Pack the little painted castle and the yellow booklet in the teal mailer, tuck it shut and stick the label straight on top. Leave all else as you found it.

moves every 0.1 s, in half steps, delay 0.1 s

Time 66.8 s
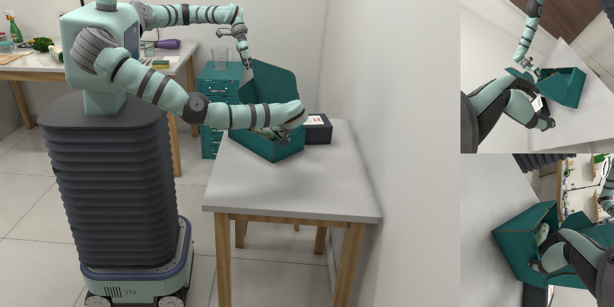C530 R547654529542584535437500578004t511530604i514546605m503547604e475604484 L516611605523597496481508598056t513495605i518426605m503427605e449576678

hold
hold
Rt504520492i503483492m501495498 L500498496
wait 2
R497502497
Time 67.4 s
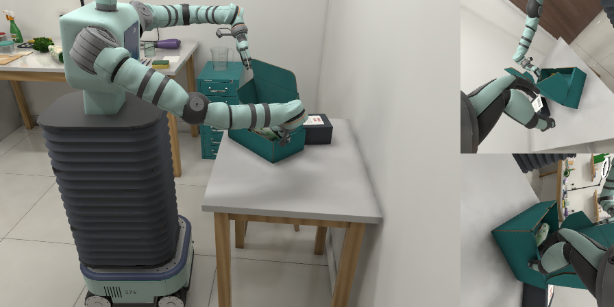C530 R547654529542584535437500578004t511530604i514546605m503547604e475604484 L516611605523597496481508598056t513495605i518426605m503427605e449576678

R490502491500506500500
R479502483500514500500
R471502478500518500500
R468502477500518500500
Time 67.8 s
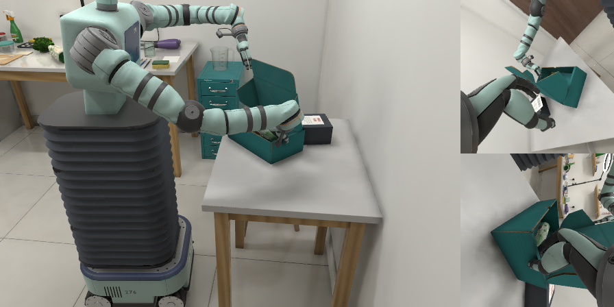C530 R544654526545584531444500583004t511529604i514546605m504547605e470610476 L516611605523597496481508598056t513495605i518426605m503427605e449576678

R469502479500516500500
R470502481500516500500
R470502481500518500500
R470502481501518502500
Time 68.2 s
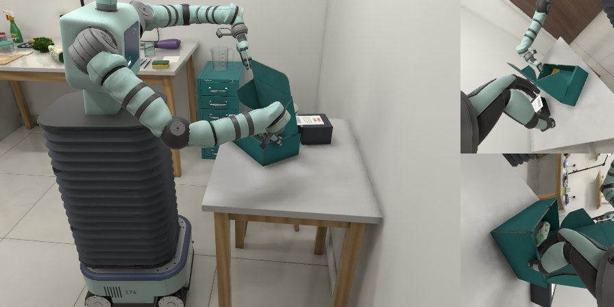C530 R538654522549584524455501589004t511529604i514546605m504547605e461616467 L516611605523597496481508598056t513495605i518426605m503427605e449576678

R470502481501518502500
R470502481502518499500
R470502483502516499500
R469502483500516500500
